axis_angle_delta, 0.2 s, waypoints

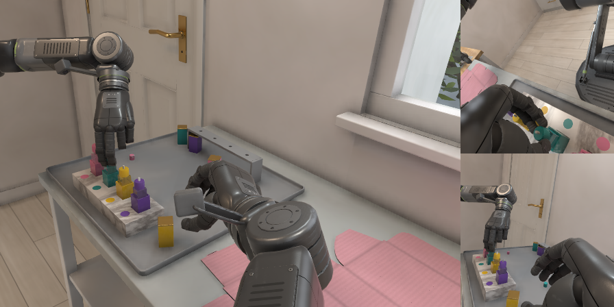R 431 -185 158, -9 71 -70, 66 57 50, 36, tips 15 21 124, 21 72 125, 4 72 125, -12 73 122, -28 75 109. L 458 134 99, -1 0 -100, 53 85 0, 14, tips 16 -32 124, 24 -61 125, 6 -61 125, -10 -43 56, -22 -42 51. Base. Camera 149 -551 472, 62 65 -44, 74 -68 5

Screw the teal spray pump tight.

right position: 0.0 0.0 0.0; gripper: 3.7; thumb: 0.0 0.0 0.0; index: 0.0 0.0 0.0; middle: 0.0 0.0 0.0; ring: 0.0 0.0 0.0; little: 0.0 0.0 0.0
left position: 0.0 0.0 0.0; rotation: 0.02 0.02 1.00 3.0; gripper: 1.7; thumb: 0.0 0.2 0.0; index: 0.0 -0.2 0.0; middle: 0.0 -0.2 0.0; ring: -0.1 0.0 0.1; little: 0.1 0.1 0.0
base: 0.0 0.0 0.0
